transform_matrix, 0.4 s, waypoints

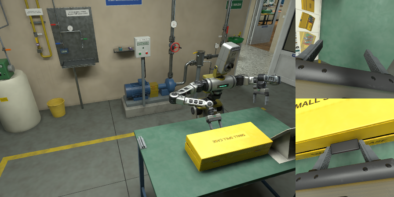R 482 -268 100, 72 1 -69, 1 -100 0, 70. L 381 185 212, 35 -11 -93, -94 -1 -35, 107. Base. Camera 1459 -1076 1037, -84 22 -49, 26 96 -2
right matrix: 0.694 0.009 0.720 0.482 0.006 -1.000 0.007 -0.268 0.720 0.000 -0.694 0.100; gripper: 0.070
left matrix: -0.030 -0.938 0.346 0.381 -0.994 -0.007 -0.105 0.185 0.101 -0.347 -0.932 0.212; gripper: 0.107
base: 0.000 0.000 0.000

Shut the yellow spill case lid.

right matrix: 0.704 0.009 0.710 0.481 0.007 -1.000 0.006 -0.268 0.710 0.000 -0.704 0.090; gripper: 0.065
left matrix: -0.030 -0.938 0.346 0.381 -0.994 -0.007 -0.106 0.184 0.101 -0.348 -0.932 0.212
